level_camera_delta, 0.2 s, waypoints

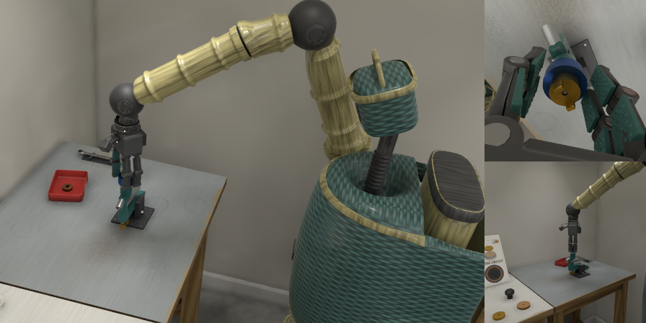R -207 846 1191, 0 100 1, -58 -1 82, 52. Camera 1033, 7 54 84, 99 -13 0

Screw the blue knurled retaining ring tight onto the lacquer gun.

R500500500500487500500
